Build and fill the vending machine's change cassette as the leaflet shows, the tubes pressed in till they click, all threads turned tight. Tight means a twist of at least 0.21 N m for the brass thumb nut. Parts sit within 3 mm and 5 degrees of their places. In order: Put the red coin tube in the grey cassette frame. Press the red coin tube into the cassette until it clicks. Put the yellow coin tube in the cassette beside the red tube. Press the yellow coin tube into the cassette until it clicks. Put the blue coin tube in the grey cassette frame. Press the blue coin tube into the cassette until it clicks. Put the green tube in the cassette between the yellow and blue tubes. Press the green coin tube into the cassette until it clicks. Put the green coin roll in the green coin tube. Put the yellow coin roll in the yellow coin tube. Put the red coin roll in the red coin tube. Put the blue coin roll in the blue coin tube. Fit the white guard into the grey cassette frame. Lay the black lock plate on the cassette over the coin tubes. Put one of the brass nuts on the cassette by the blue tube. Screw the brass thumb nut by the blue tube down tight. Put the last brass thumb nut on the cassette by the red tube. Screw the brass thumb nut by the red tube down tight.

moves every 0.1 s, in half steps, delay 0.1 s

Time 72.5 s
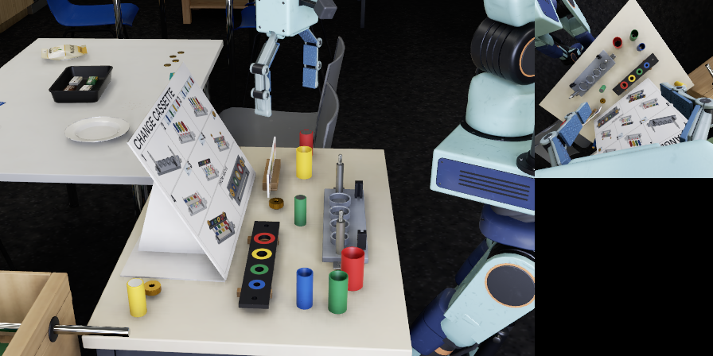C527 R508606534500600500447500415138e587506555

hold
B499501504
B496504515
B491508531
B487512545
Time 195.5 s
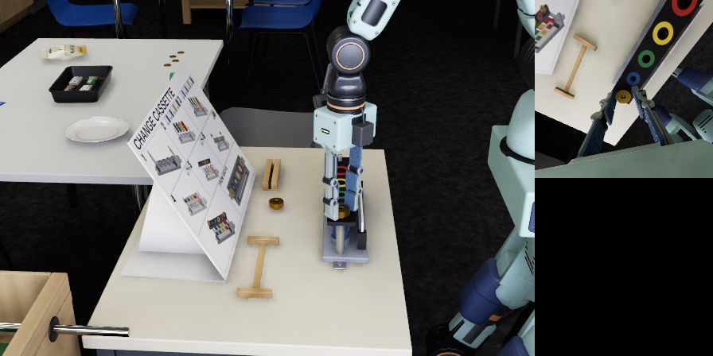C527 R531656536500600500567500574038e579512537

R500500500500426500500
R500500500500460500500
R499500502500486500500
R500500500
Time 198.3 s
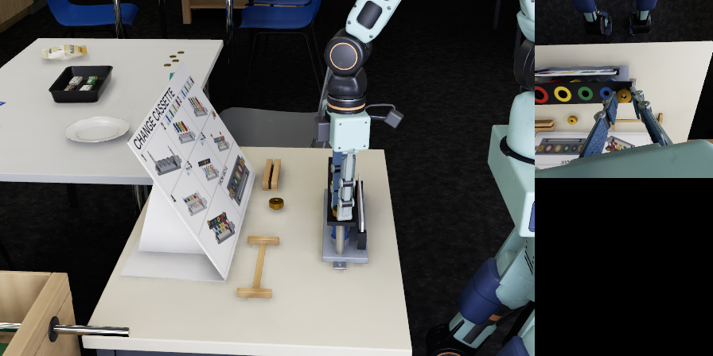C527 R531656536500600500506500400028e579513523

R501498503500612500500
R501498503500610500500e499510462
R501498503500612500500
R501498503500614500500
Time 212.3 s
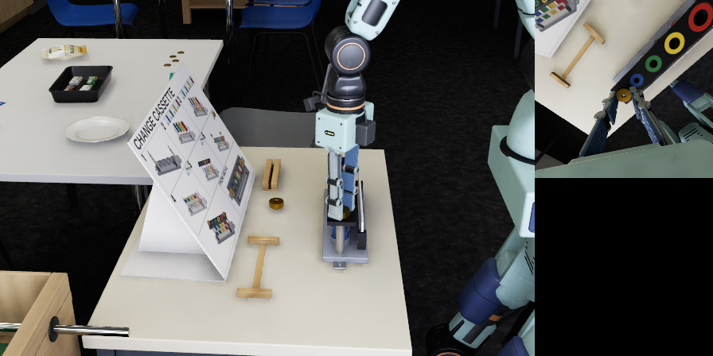C527 R531656535500600500566500575028e579512539

R501500503500604500500
R501500503500602500500
R501500503500602500500
R501500503500602500500e497502472
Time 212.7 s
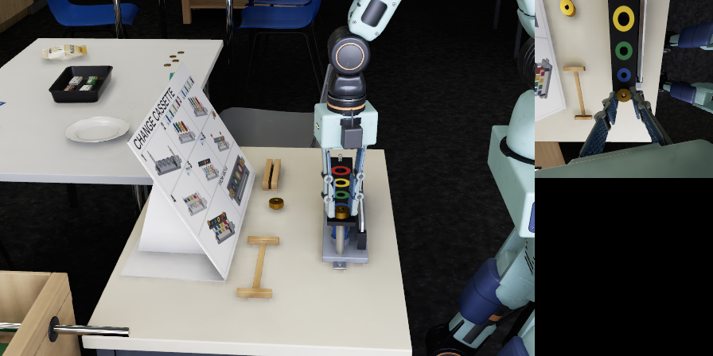C527 R531656535500600500600500509028e579512535

R501500503498604499500
R501500503500604500500
R501500503500602500500
R501500503500602500500
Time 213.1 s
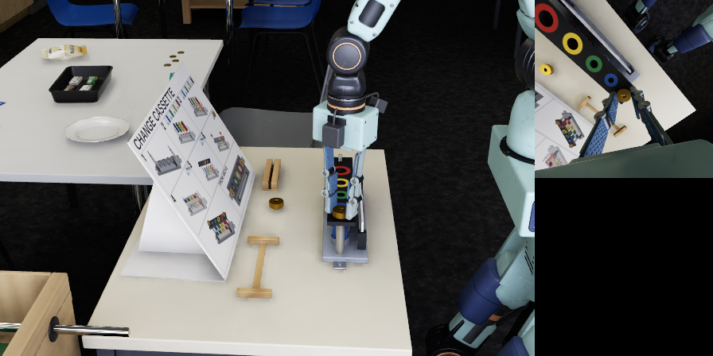C527 R531656535500600500578500437028e579512530

R501500503500602500500
R501500503498602499500e499506469
R501500503498600499500
R501498503501604498500
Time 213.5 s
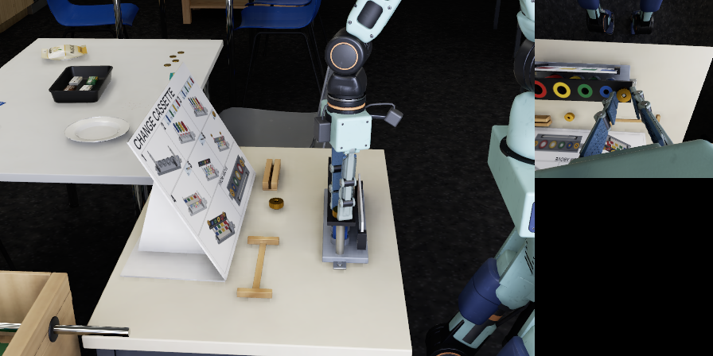C527 R531656536499600500513500401028e579513524

R501498503501596498500
R499500502500582500500
R499500502499566502500
R501500503500550500500
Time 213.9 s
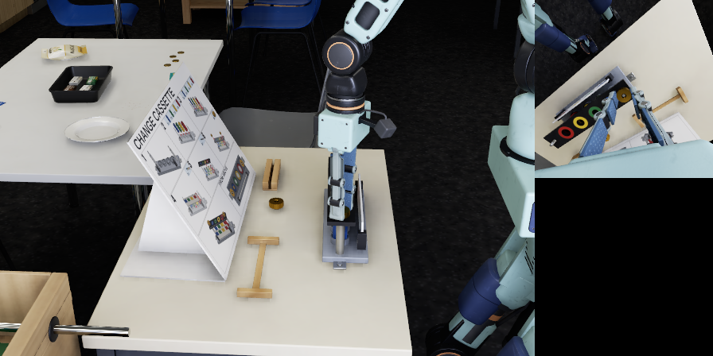C527 R531656536500600500451500413029e579514518

R501500503500538500500
R501500503500530500500
R502500501500522500500
hold
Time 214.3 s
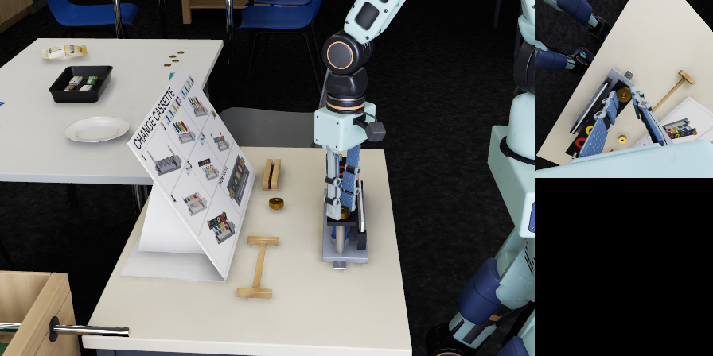C527 R531656536500600500431499428029e579515516

R502500501500506500500
hold
hold
R501500503501502498510
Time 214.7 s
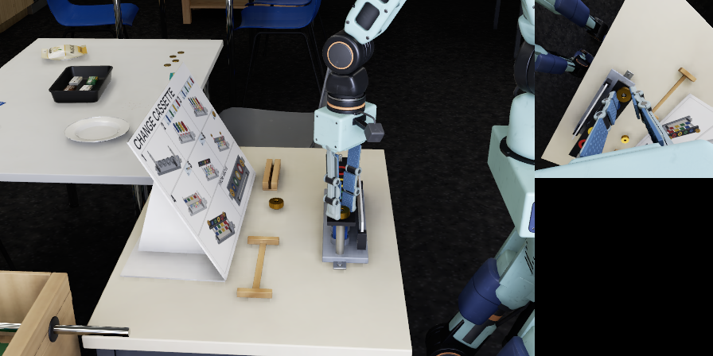C527 R531656536499600500429499430028e579515516

hold
hold
hold
hold
hold
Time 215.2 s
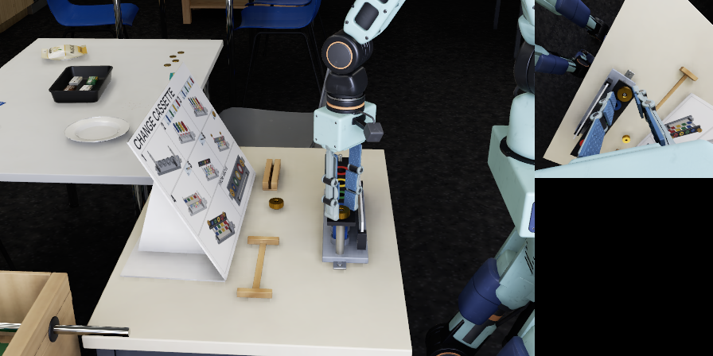C527 R531656536500600500428500430039e579515516

R500478500
R495460506500498500500
R482464529499488502500
R468480556500476500515
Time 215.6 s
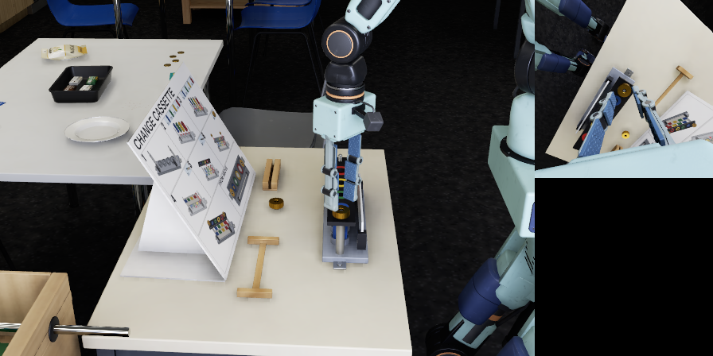C527 R531650537500600500429500429039e582513517

R458492573501468498500
R456498577500466500500
R455500580500466500500
R455500580502466501500
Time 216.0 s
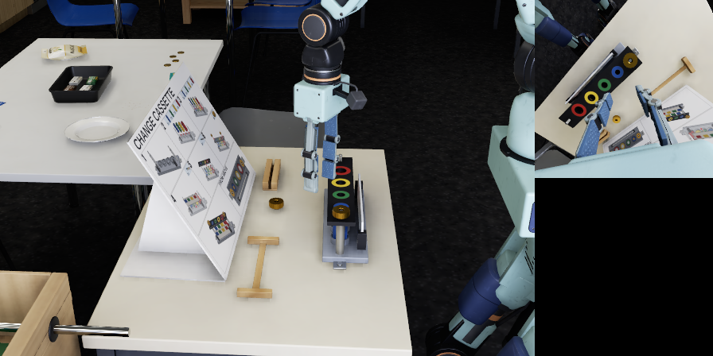C527 R521649553500600499448500414054e576515523

R454500578502466501500e455524530
R456502579502466501500e456526533
R457508575500466500500e458528540
R460514568500466500500e461528542
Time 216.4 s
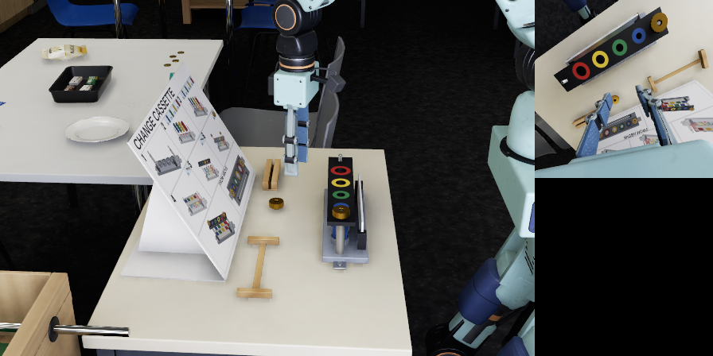C527 R511649570501600500472500404054e566520530

R465528559501470503500e460532539
R471546550501476503500
R479568537
R487578523502496501500
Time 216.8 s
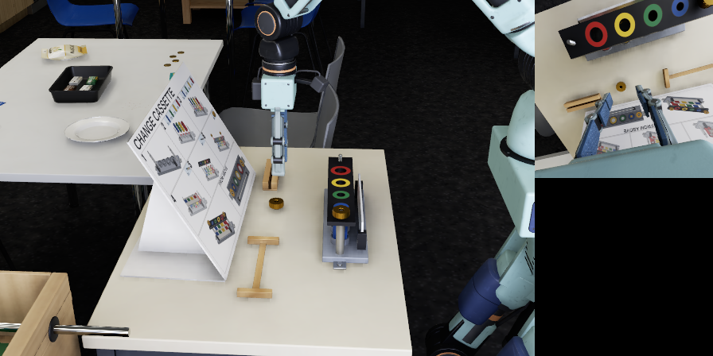C527 R504657582500600499492499400054e556528539

R494568508
R499550502
R500526500
hold
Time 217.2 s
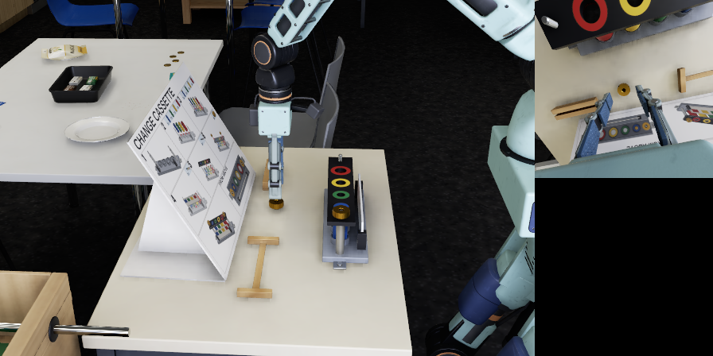C527 R503670583500600500493500400054e548536544

hold
hold
hold
R500516500
R500530500500500500487
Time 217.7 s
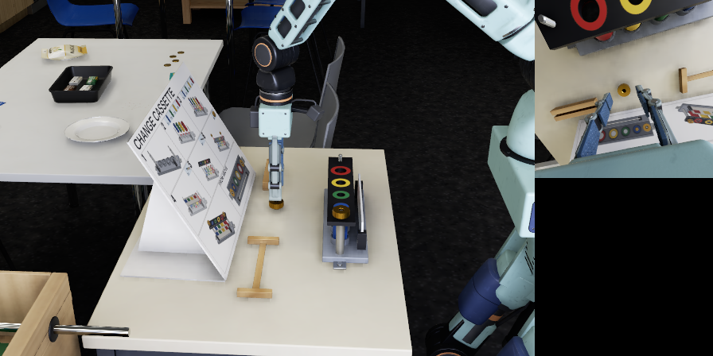C527 R502671584500600500492500400054e548537544

R500536500
R498532499
R500520500
R500506500
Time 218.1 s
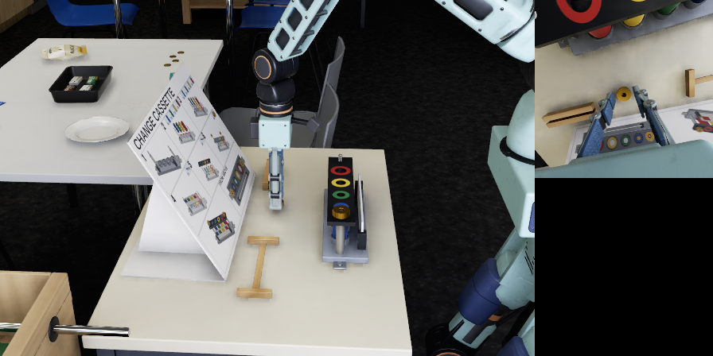C527 R502677583500600500492500400041e545541546

hold
R500498500500500500479
hold
hold
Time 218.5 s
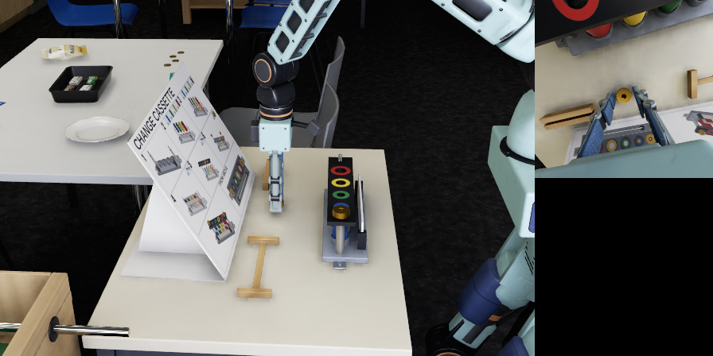C527 R502678583500600500493500400040e545541546

hold
hold
hold
hold
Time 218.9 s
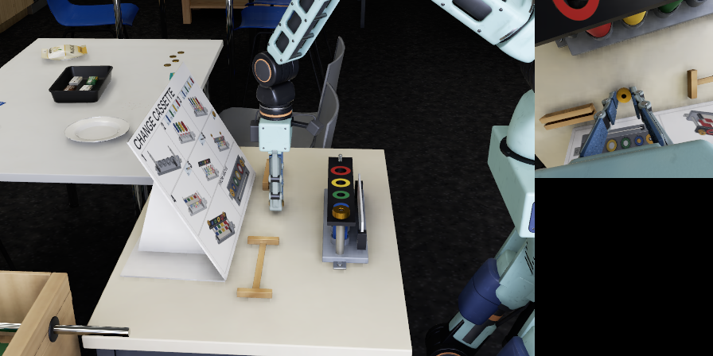C527 R502678584500600500493500400029e545541546

hold
R500478500
R500452500
R501424498
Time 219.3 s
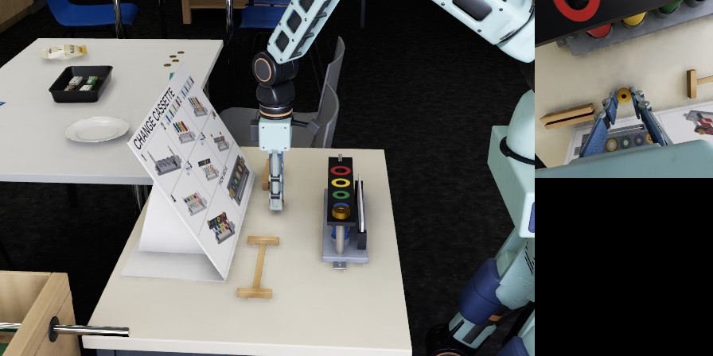C527 R502677584500600500492500400028e546540545

R502408496
R509400491e545448472
R517406481498496499500e551448470
R534430463500482500500
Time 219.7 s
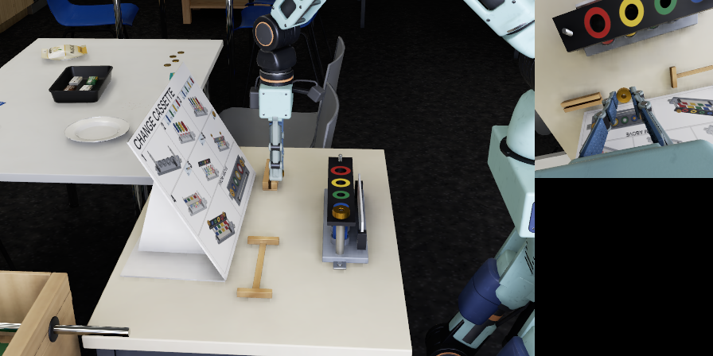C527 R503658583500600500493500400028e554529541

R550460452501470498500
R562484469501466498500
R568496500499466497500
R565500527498466499500
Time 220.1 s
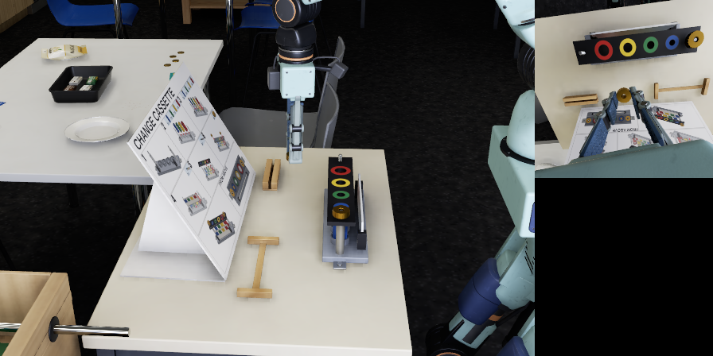C527 R513647575499600501511501401028e567519537

R555500543498464499500
R554500555501466498500
R553500563501468498500
R543500555501474498500
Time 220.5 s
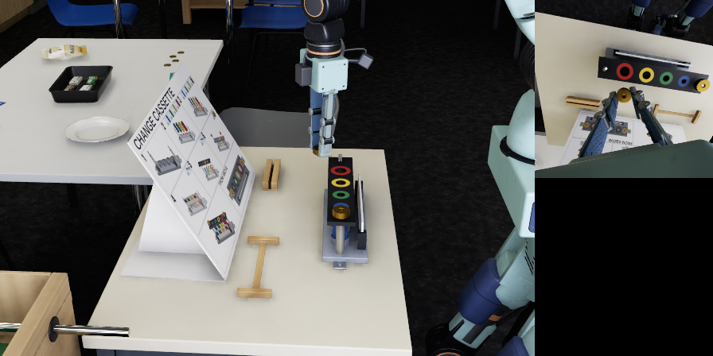C527 R526647584500600500537500407028e574515544

R532500541500482500500
R517500521
hold
R498500499503500499500
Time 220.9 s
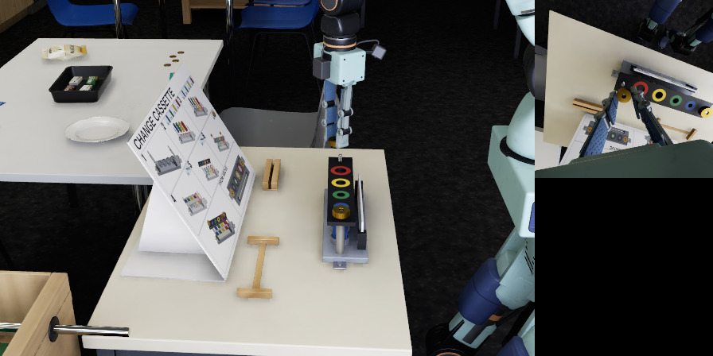C527 R533647593500600499550500413028e576515549

R498500499
hold
hold
hold
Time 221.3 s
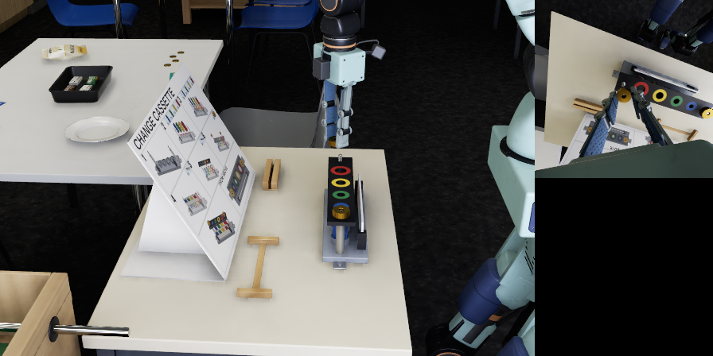C527 R533647593500600501550500413028e576515548

hold
R511508505498498499500
R520518509
R515524507
R505526502
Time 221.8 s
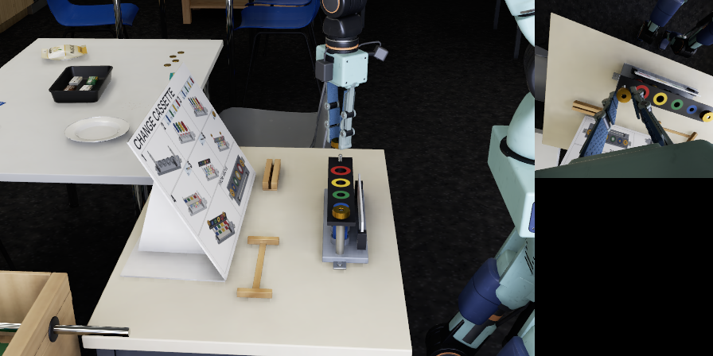C527 R535649594500600500550500414028e576515550

R500528500500500500500
R500526500
R500516500
hold
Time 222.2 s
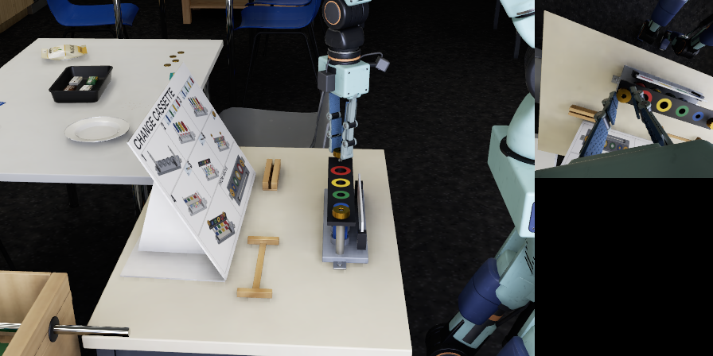C527 R536655594500600499550499414029e572517552

hold
R500504500500528500500
R499504502500558500500
R499504502500584500500e478508477
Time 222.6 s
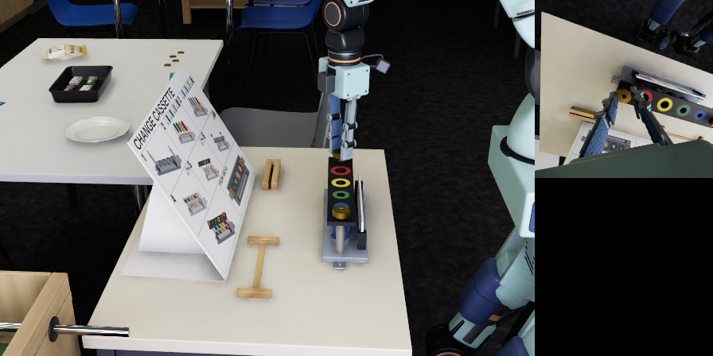C527 R536655594500600499544499410028e572518552

R499504502500600500500
R499504502500608500500
R499504502500610500500
R499504502501608498500
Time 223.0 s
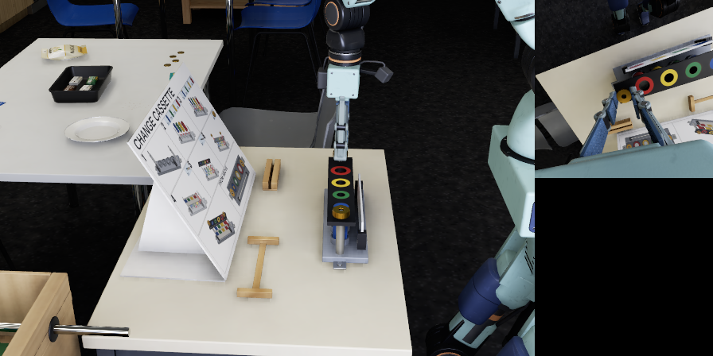C527 R536655594500600499476499403028e568519547

R499504502498608499500e468520468
R501504503500608500500
R501504503501610498500
R501504503501610498500
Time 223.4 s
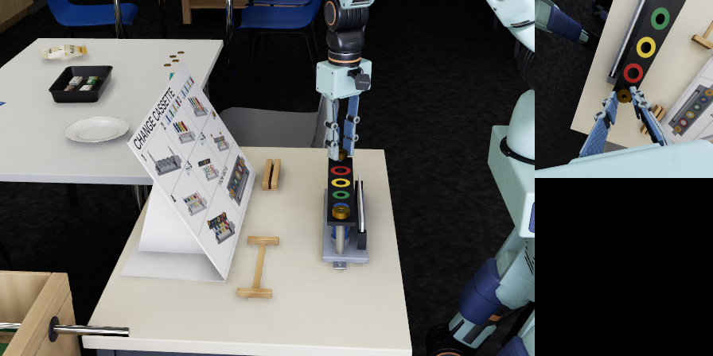C527 R536655594500600499413499450028e563522540

R501504503500610500500
R501504503500608500500
R501504503501610498500e466532465
R501504503501610498500
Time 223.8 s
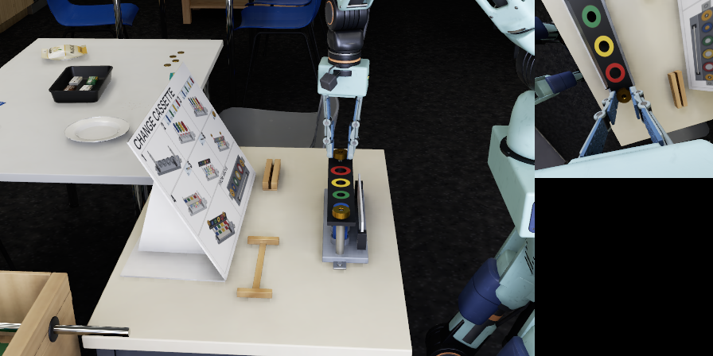C527 R536655594500600499404500528028e557526534

R501504503501610498500
R502504501500610500500e469536466
R502502501501606498500
R502502501501592498500
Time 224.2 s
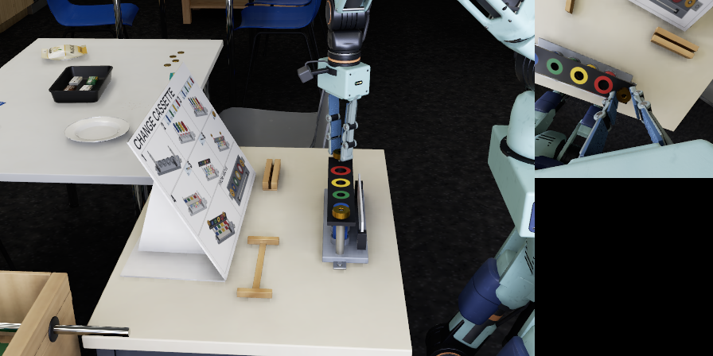C527 R536655594500600499455501589028e551533526

R502502501501572498500
R502502501500542500500
R502502501500516500500
hold
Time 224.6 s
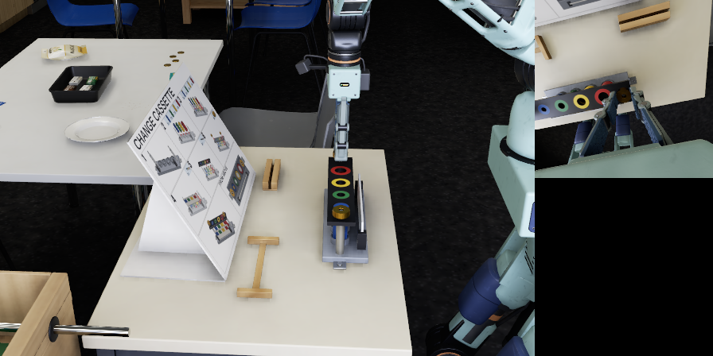C527 R536655594500600499505501600028e548538522

hold
R502502501501500498510
R502502501501500498509
hold
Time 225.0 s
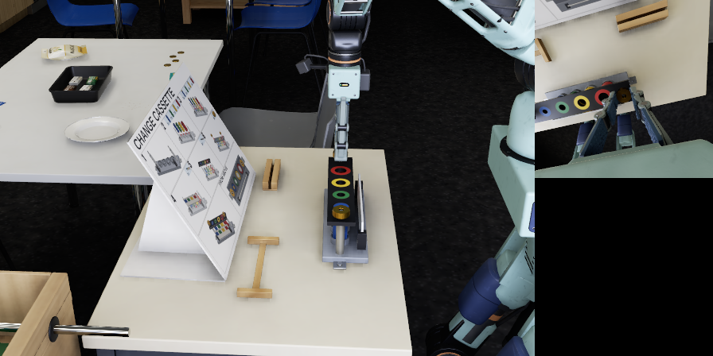C527 R536656594500600499507501600031e548538522

hold
R500500500500496500500
R500500500500470500500
R500500500500442500500e511484514
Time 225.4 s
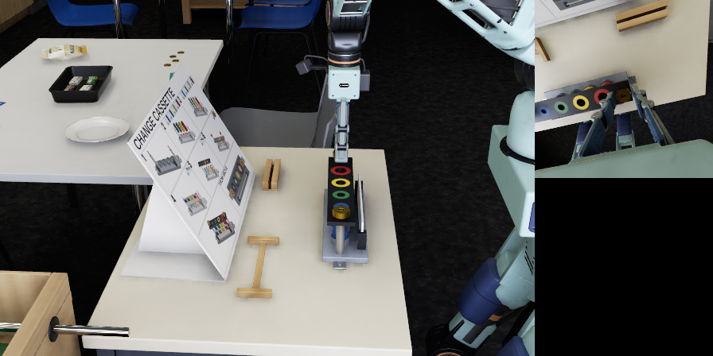C527 R536656594500600500507500600037e547538522

R500500500500416500500
R499500502500398500500
R500500500499390502500e527468532
R498500499499388502500
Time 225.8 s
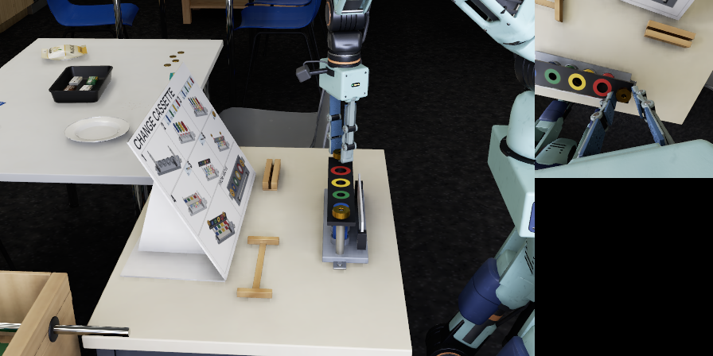C527 R536656594501600500449501586037e551533527

R498500499500390500500
R500498500500388500500
R502500501500388500500
R500500500500390500500
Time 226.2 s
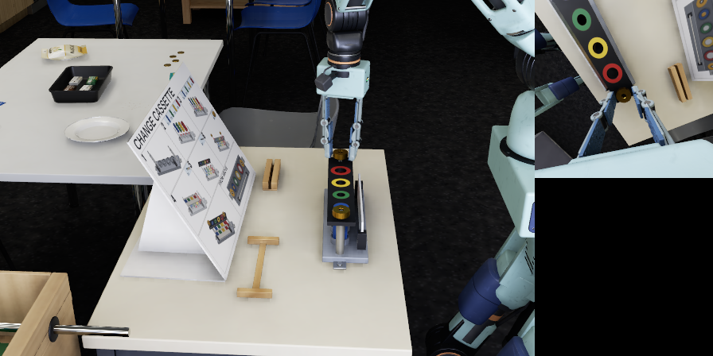C527 R536656594500600499402500519037e557526534

R500500500500388500500e524482529
R500498500500390500500
R500500500500388500500
R500500500500390500500
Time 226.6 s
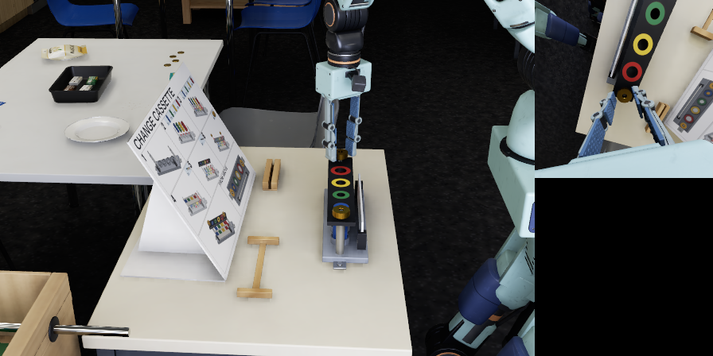C527 R536656594500600499420500440037e563522541

R500500500499390502500
R500500500499390502500e521488527
R500500500500390500500
R500500500500388500500
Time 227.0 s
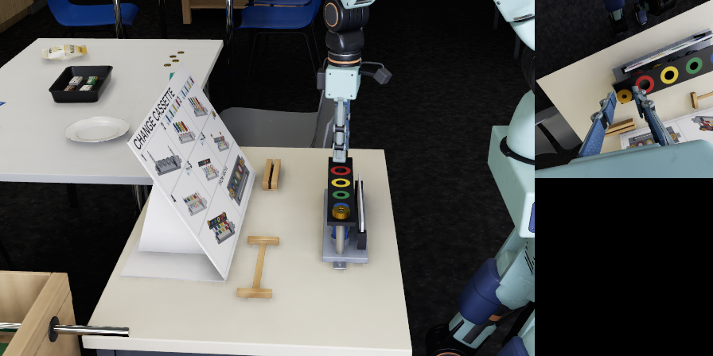C527 R536656594500600499490499400037e568519548

R500500500502390501500
R500500500502390501500
R501500498500390500500
R499500502500390500500
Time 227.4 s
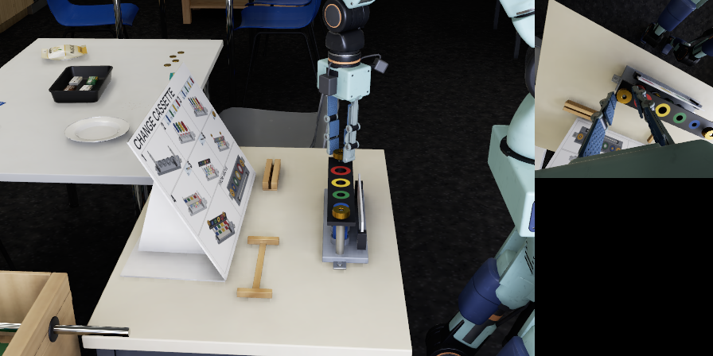C527 R536656594500600500568500427037e573517554

R499500502500390500500e517498521
R500500500500390500500
R501500498500390500500
R500500500500392500500
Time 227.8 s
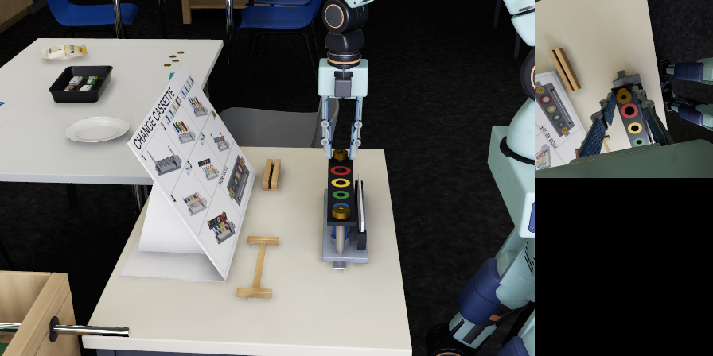C527 R536656594500600500600500501037e577517559

R500500500500406500500
R500500500500428500500e522500530
R500500500499460502500
R502500501499486502500
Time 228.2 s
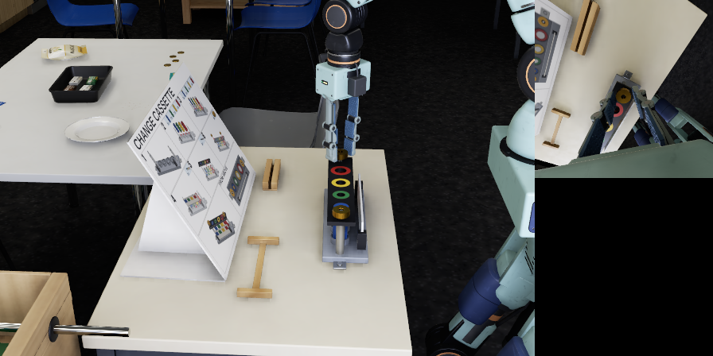C527 R536656594501600500576500565037e581517565

hold
R500500500500502500482
R500500500
hold
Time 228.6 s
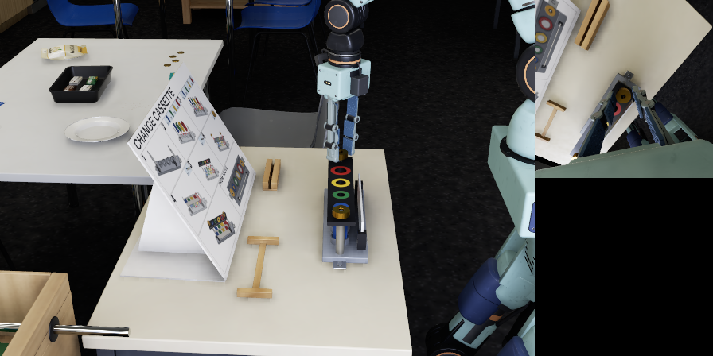C527 R536656594500600500572500570034e582516566

hold
hold
hold
R502500501500504500500
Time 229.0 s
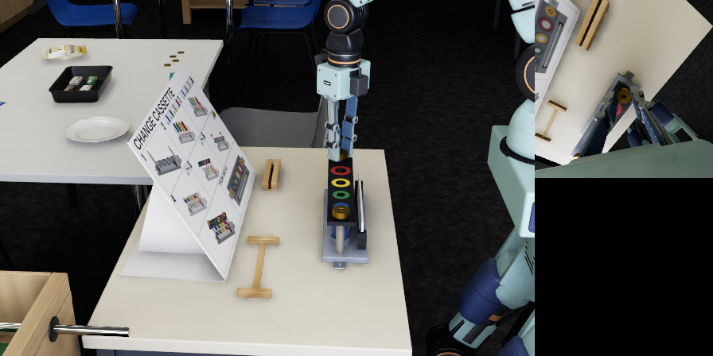C527 R536656594500600500572501569029e582516566

R502500501498528499500e502500505
R502500501499558497500
R502500501501586498500
R502500501500604500500
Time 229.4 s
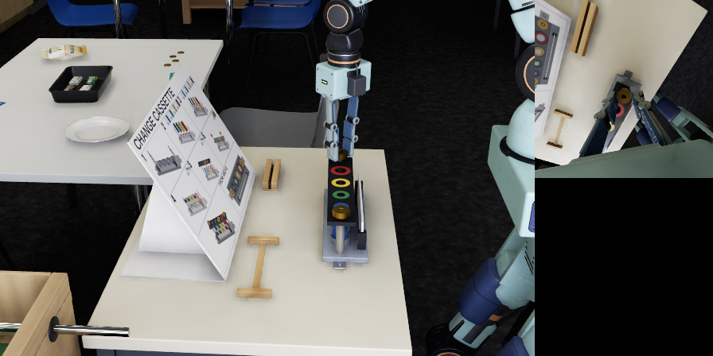C527 R536656594500600499585500553028e582517566

R502500501500610500500
R502500501501610498500
R502500501499612497500
R502500501498612499500
